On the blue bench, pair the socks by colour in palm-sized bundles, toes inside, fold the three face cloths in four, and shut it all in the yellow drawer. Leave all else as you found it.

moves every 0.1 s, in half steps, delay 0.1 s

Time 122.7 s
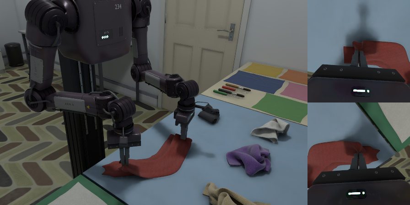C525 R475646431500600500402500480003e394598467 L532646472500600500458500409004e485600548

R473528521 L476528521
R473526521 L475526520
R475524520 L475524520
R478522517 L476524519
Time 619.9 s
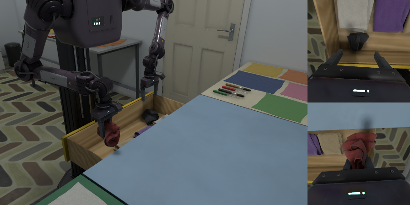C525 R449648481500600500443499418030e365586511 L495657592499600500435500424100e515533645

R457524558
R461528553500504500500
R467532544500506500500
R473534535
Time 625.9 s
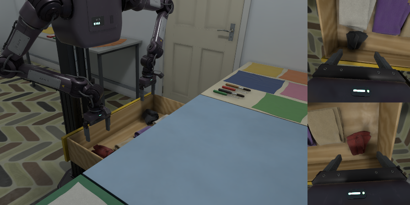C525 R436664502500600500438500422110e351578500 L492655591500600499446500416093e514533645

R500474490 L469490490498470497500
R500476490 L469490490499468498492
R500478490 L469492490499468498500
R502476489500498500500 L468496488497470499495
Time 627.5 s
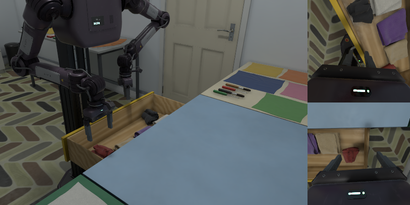C525 R445644475504600497445500417110e361582515 L462653582504600497539496408036e509550642

R516480453494496495500 L463504492500470500500
R517480450494496495500 L463506492500470500495
R516480448495496496500 L464510493499470503500e484534487
R517480450495496496500 L466510492499468503495e485530489
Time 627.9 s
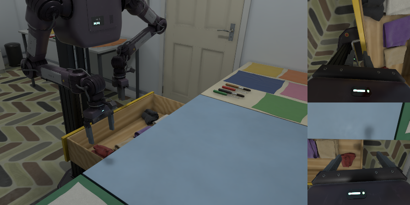C525 R449640464508599493448499415110e369586518 L454654580503600498560497420027e505558640

R517480450495496493500 L466510492501468502500e479532487
R515482451495496493500 L467510494501472502500
R509488470 L479506497500484500500
L493502500500494500500
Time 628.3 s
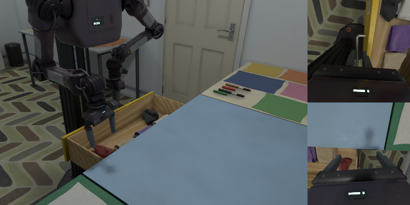C525 R453636453513599491450498413110e379589519 L447657579502600499577498436022e501565637

hold
hold
hold
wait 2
L500500500
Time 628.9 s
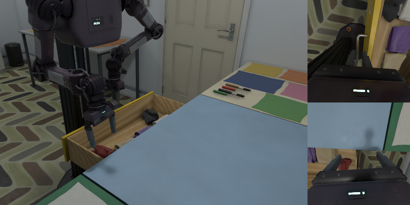C525 R454636453512599491450498413110e380589518 L447657579501600499577498437022e500565637

hold
hold
hold
L493538500501496502500e470508513
L491576501502494503500e440516522
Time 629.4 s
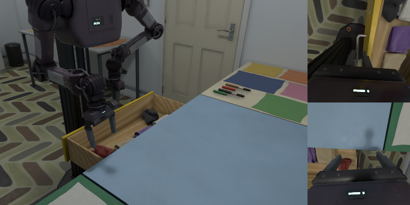C525 R454636453512599491450498413110e380589518 L447658578501600499577499437022e500565637

L492584503501496502500e435520518
L497576502e440520507
L498566501e446518503
L500554500500500500493e452516501
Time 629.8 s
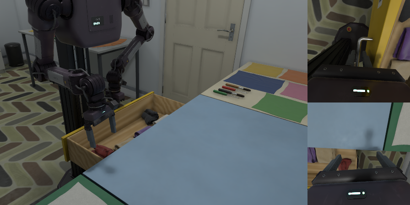C525 R453636453512599491450498413110e380590518 L446676579500600500579500439022e487570640

L502530499e466508504
L502508499e482500505
hold
hold
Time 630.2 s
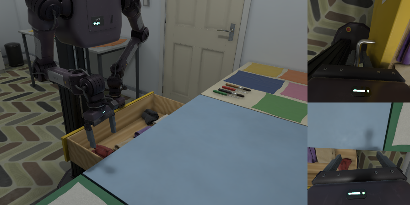C525 R453636453512599491450498413110e380590518 L447682579500600500579500439021e479572641

hold
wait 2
L505500494
L514500488499500498500
L524500481498498497500
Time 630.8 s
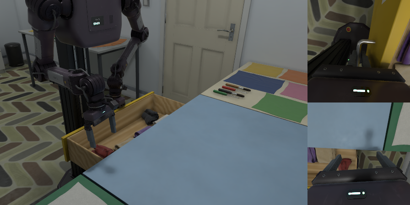C525 R453636453512599491450498413110e380590518 L447682578500600500579500439015e479572641

L529500475497498495500
L537500470495500496500
L544500465494500495500
L549500462494500492500
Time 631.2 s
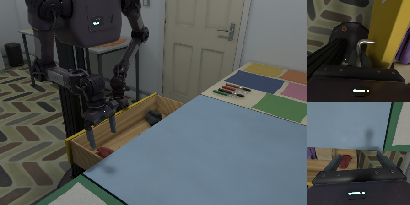C525 R453636453512599491450498413110e380590518 L454682573503600498579496439015e479572640

L549500462493500490500e517508486
L551500461493500490500
L549500462493500490500
L551500461490500490500
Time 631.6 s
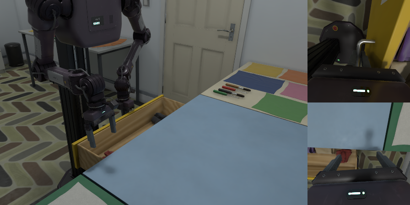C525 R453636453512599491450498413110e380589518 L464682565509599493579489440015e482574638

L554500458489500488500
L554500456488500486500e516510482
L551498458490500485500
L551498461491500487500
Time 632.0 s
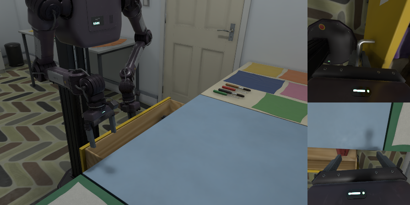C525 R453636453512599491450498413110e380589518 L475682557518597486577477441015e484576635

L547498463489500488500
L544498465489500488500
L541498467492500488500
L539498469492500488500e512508482
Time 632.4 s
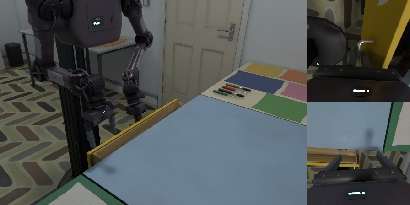C525 R453636453512599491450498413110e380589518 L485682549527594479575466443015e486578631

L539498469490500490500
L537500470492500491500
L536500471494500492500
L534498475495500493500
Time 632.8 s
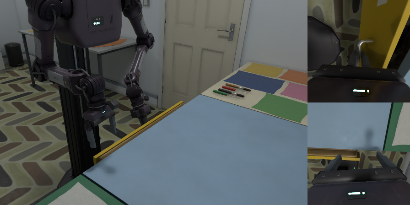C525 R454636453512599491450498413110e380589518 L494682542534590474572457445015e488580628

L534498475495500493500
L532498476495500493500
L529498478495500493500
L524498481495500493500e511504488
